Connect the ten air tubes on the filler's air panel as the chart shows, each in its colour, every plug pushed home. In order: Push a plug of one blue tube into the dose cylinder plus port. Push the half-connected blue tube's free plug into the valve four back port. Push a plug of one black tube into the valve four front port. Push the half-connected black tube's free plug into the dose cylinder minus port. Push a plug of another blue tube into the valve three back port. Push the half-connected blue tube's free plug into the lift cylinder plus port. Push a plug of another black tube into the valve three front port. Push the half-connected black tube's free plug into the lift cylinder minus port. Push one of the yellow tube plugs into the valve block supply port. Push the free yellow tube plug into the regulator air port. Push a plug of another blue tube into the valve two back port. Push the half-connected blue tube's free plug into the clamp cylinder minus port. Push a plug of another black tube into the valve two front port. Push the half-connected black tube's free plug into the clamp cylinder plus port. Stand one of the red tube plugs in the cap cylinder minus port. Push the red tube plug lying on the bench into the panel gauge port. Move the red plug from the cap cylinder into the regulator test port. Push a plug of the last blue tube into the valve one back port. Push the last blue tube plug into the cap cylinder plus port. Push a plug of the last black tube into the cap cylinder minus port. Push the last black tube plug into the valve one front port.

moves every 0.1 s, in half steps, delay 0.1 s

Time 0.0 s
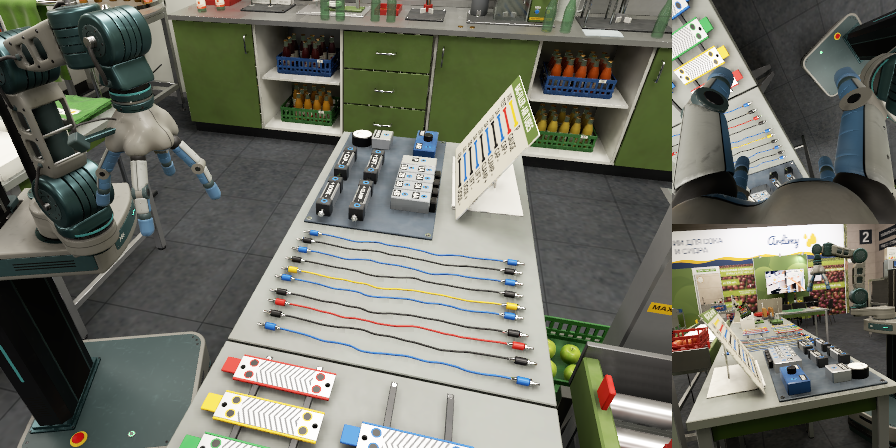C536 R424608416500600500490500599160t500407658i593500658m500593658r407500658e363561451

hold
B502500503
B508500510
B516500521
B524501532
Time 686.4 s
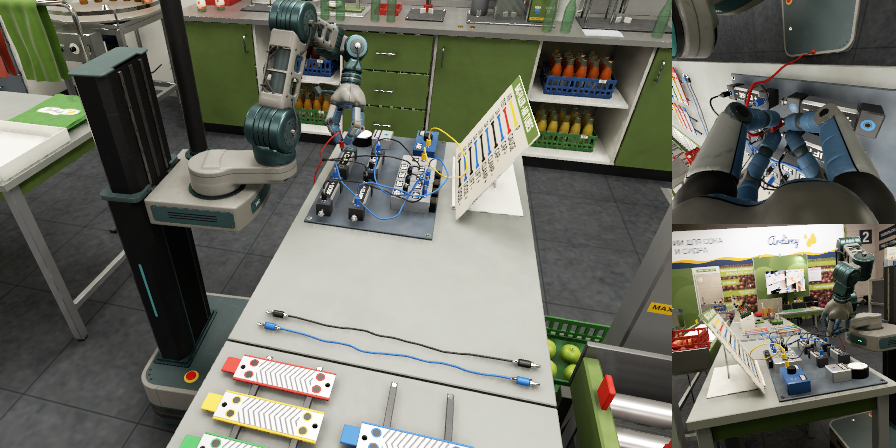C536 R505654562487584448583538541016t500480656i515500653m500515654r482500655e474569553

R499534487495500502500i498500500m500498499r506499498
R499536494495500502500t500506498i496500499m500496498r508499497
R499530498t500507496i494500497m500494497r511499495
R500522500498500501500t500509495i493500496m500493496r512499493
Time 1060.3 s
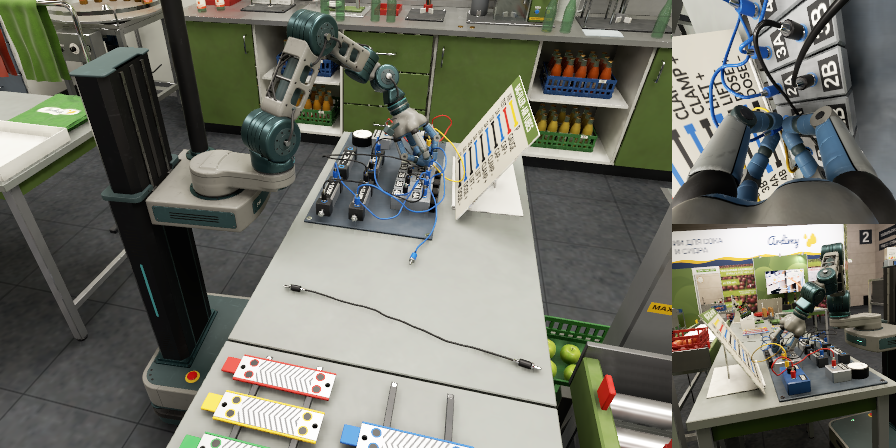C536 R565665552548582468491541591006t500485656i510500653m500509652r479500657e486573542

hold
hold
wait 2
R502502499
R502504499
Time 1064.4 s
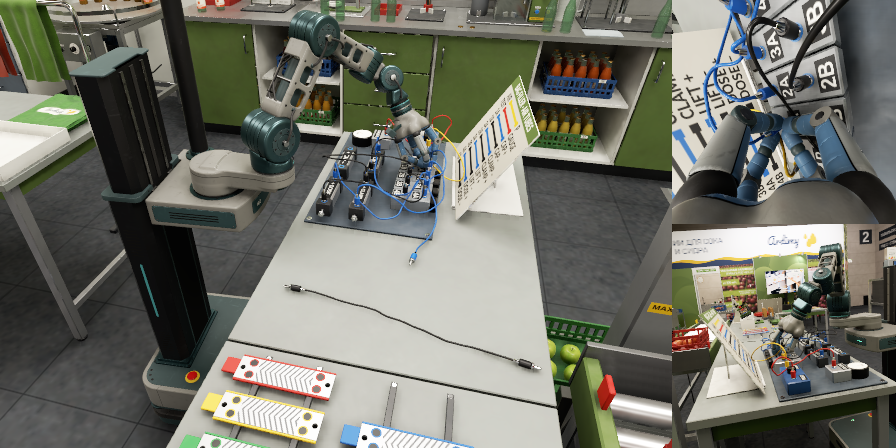C536 R565667552539588473488534593003t500486655i509500652m500508652r479500657e488573538

R503492501518500527500t500493503i511500505m500512505r501500500
R503490503518500525500t500492503i512500505m500513505r499500500
R504490500511500515500t500492502
hold
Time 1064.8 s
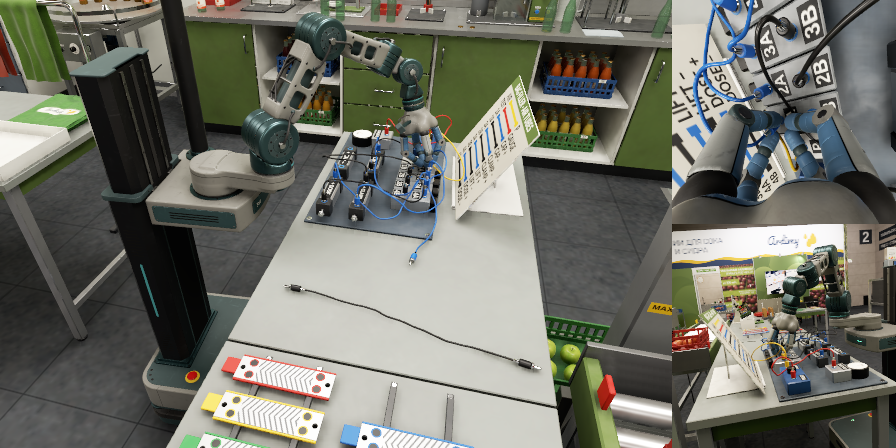C536 R565665552522596484483520597020t500480657i519500656m500519656r477500658e492574534

R502498499503500501500t500496501r501500500
R500500500t500504500i496500500m500496500r505500500
Rt500505500
Rt500507499m500495500r506500500
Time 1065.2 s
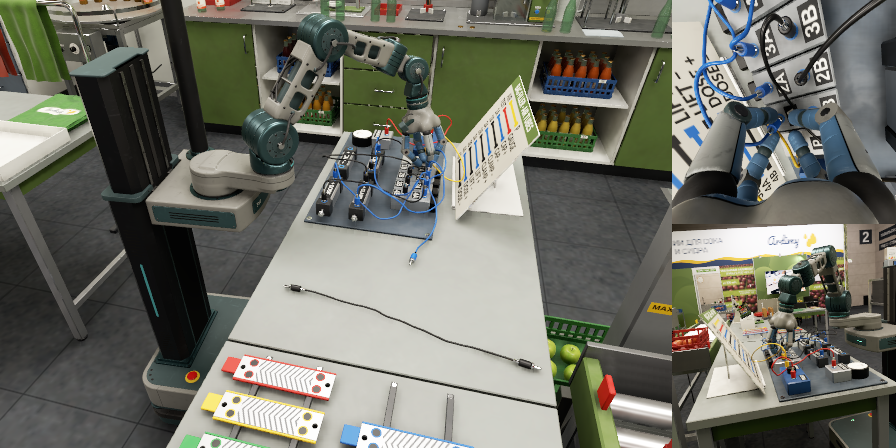C536 R565665552521597485483518597024t500477658i520500657m500520657r479500658e492574534

Rt500506497i494500497m500493497r508500496
Rt500516492i481500489m500481489r522500488
Rt500523487i471500481m500471481r533500479
Ri476500484m500476484
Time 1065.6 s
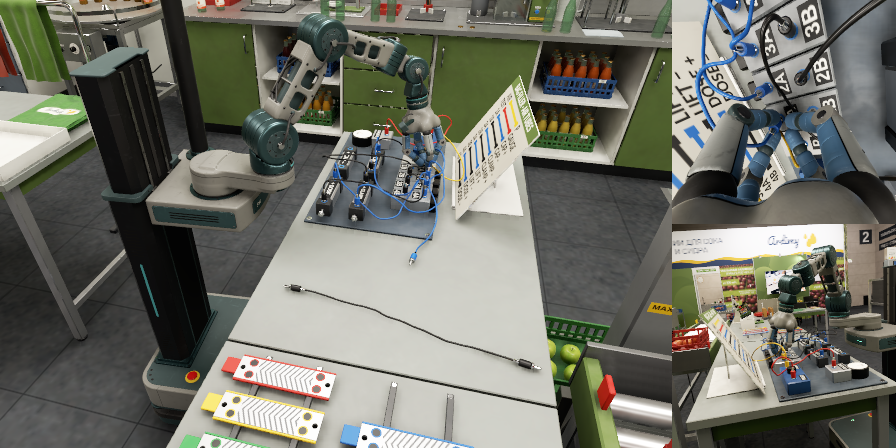C536 R565665552521597485483518597011t500480657i510500653m500510653r482500657e492574534

R500504500i479500486
R499510498
R499514498
R499516498
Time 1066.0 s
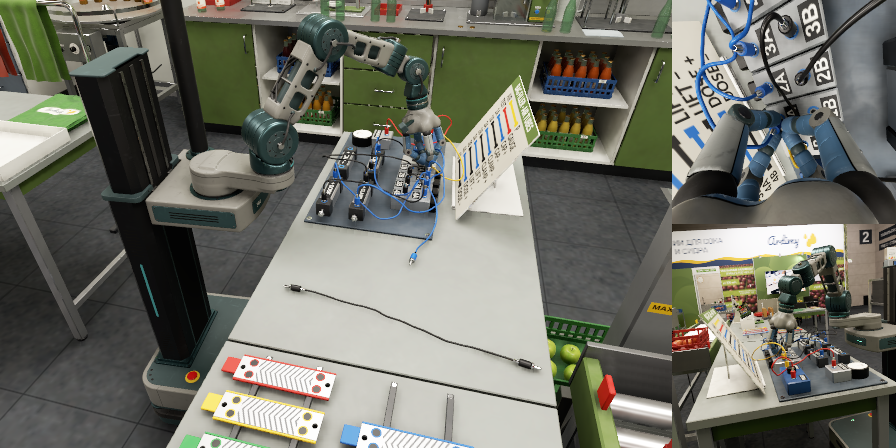C536 R565665552522596486483518597009t500481657i509500653m500509653r482500657e492574533

R499518498
R499520498
R499522498t500522488m500479485r532500479
R499522498
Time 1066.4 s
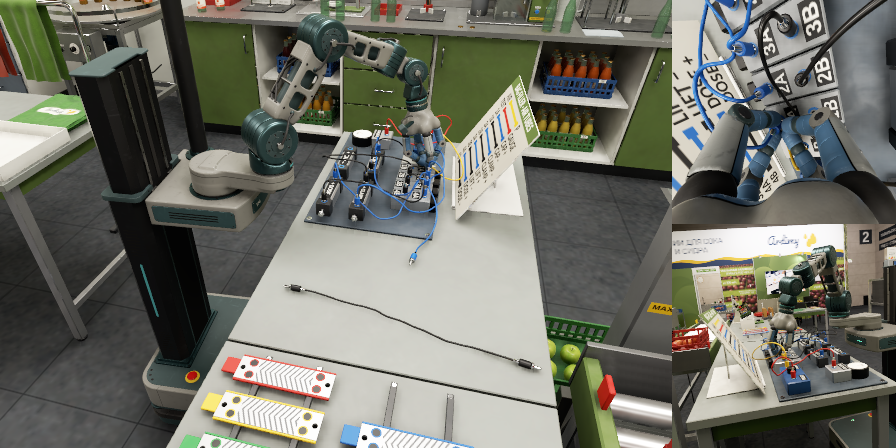C536 R565667552522596485483518597009t500481657i509500653m500509653r482500657e493574534

Ri478500485m500478485
hold
hold
R497510499t500520489i481500487m500481487r530500481
R497504499t500510495i494500496m500494496r516500491
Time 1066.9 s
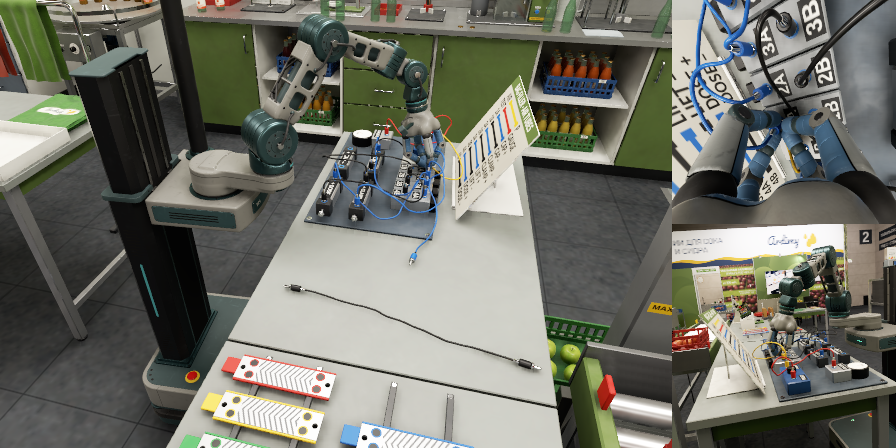C536 R565667552523596485484519597009t500481657i509500653m500509653r483500657e492574534

R497504499t500499500i509500503m500509503r500500499
Rt500495501i515500505m500515505r494500501
R499504498i513500504m500513504r494500500
Rt500496500r495500500
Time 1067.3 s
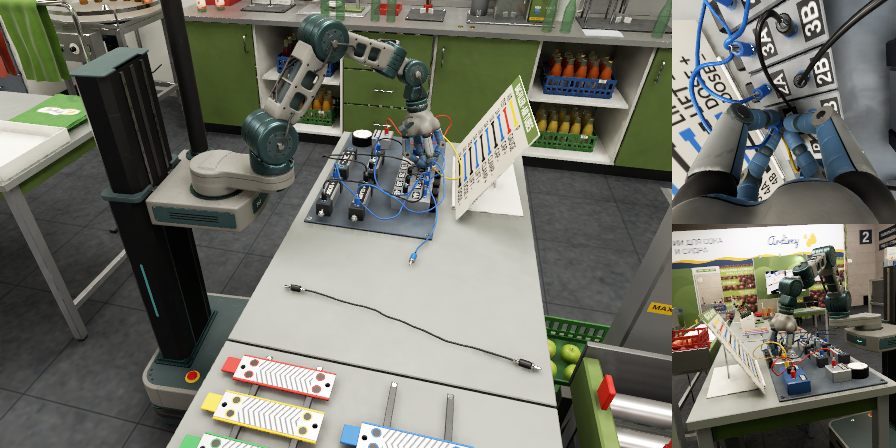C536 R565667552522597485483518597021t500478657i518500656m500518656r479500657e493574534

Rt500498500r496500500
R500498500t500496500i508500501m500508501r495500500
R500476500i509500501m500509501
R498448501t500495500i511500501m500512501r495500500
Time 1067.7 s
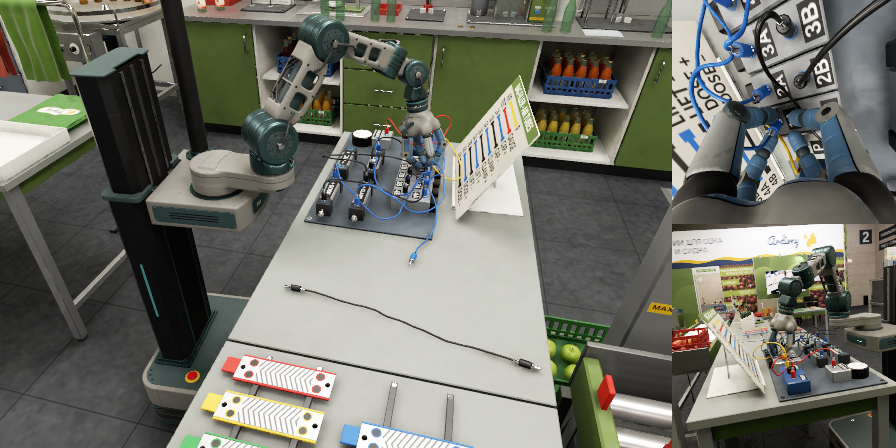C536 R565666552521597485483518597032t500474658i525500657m500525657r473500657e492574533

R494416501499500498500t500487500i514500500m500514500r488500500
R487396499i511500500
R479384496501500502500i507500500
R467384490502500505500
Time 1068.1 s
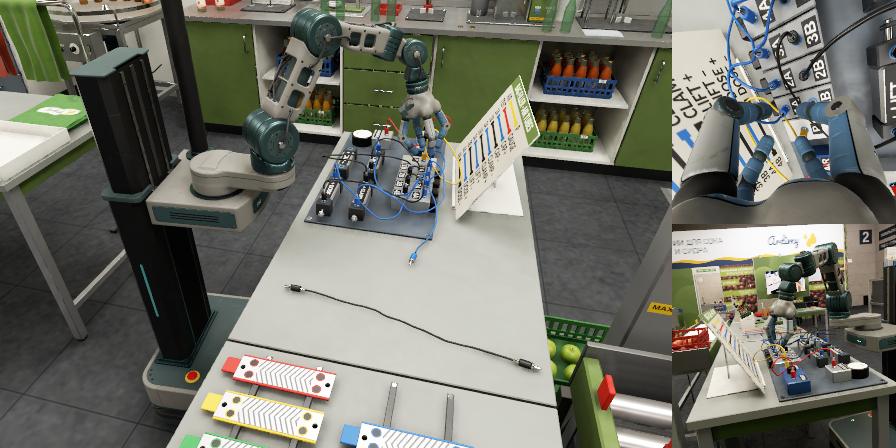C536 R563647552522596486483518597058t500462658i538500658m500538658r463500657e485569532

R451394474503500507500
R437412456504500509500
R430442431505504511500m500499500e455482452
R431470414506510513500
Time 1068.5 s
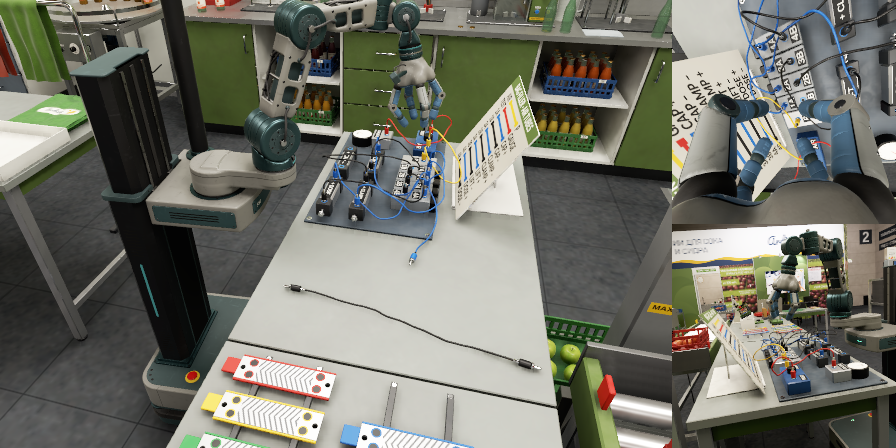C536 R552626545518598489482514597061t500460658i539500658m500540657r461500657e475564525

R449492420508534512500
R466502438507556510500
R478508451506568508500
R482510454507570506500
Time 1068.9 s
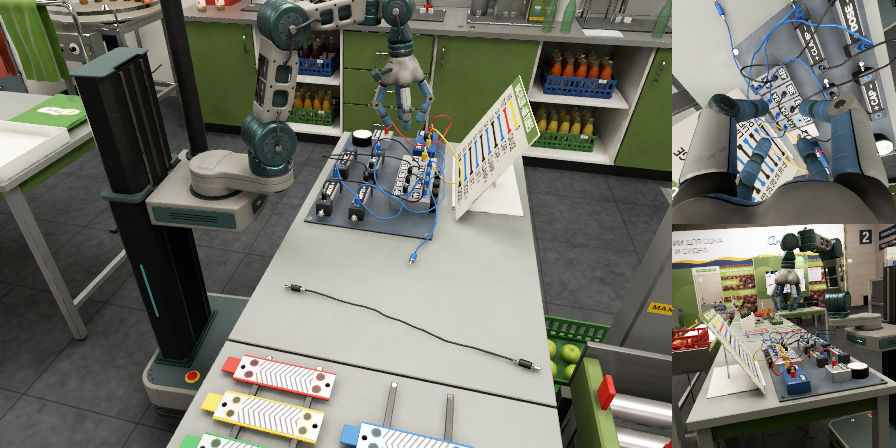C536 R542624530508599491510508599060t500460658i539500658m500539657r461500657e471563517

R481510452507570506500
R484510455508570503500t500502500i498500500m500499500r501500500
R487510460508568503500i499500500
R487508456509568500500t500501500i499500500e479502437
